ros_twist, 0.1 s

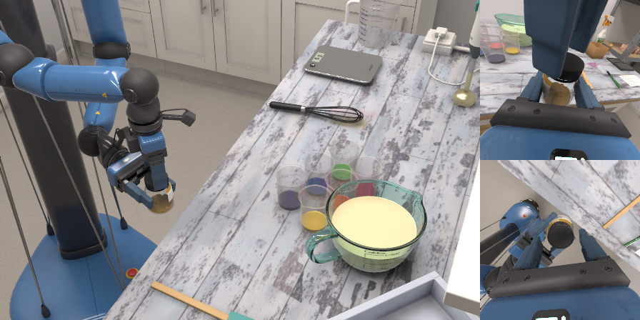R 502 239 173, 0 0 -100, 100 4 0, 72. L 506 240 111, 84 50 -20, 51 -86 1, 59. Camera 1477 126 1020, -72 23 -65, 33 94 -4

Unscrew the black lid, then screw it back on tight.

right_twist: {linear: {x: 0.001, y: 0.002, z: -0.044}, angular: {x: 0.00, y: 0.00, z: 0.00}}
right_gripper: {position: 0.072}
left_twist: {linear: {x: 0.000, y: 0.000, z: 0.000}, angular: {x: 0.00, y: 0.00, z: 0.00}}
left_gripper: {position: 0.049}
